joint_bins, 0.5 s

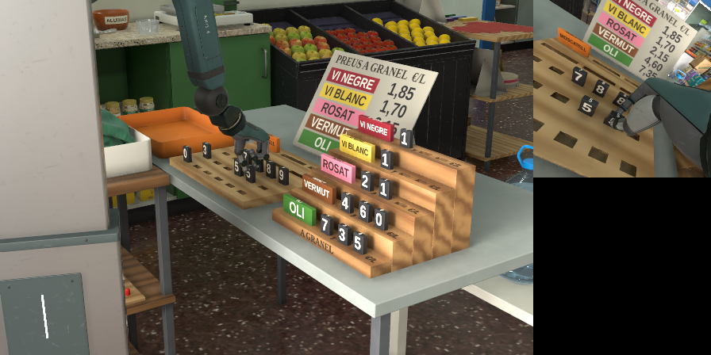R joints 59 58 111 -31 20, 366 -450 840, 23 2 -97, 27 -96 5, 2, tips 15 34 124, 16 58 126, 6 43 74. Torso joints 746. Base. Camera -1323 -152 1398, 93 -18 -33, -20 -98 -1

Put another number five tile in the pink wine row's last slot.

131 125 130 129 125 1 129 132 127 128 124 126 128 128 125 128 128 128 128
